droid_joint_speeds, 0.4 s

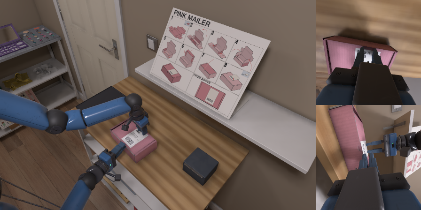R joints -41 -7 79 60 31 -145, 504 28 932, 96 26 -3, 3 1 100, 9. L joints -18 34 61 -3 -86 19, 638 41 930, 15 0 -99, 0 -100 0, 26. Torso joints 778. Base. Camera 223 -557 1808, 47 54 -70, 75 -66 0

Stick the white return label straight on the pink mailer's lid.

[0.26, -0.26, 0.24, -0.36, -0.20, 0.32, 0.90, -0.05, -0.24, 0.37, -0.01, -0.14, 0.04, 0.72, 0.001, 0.001, 0.000, 0.000]
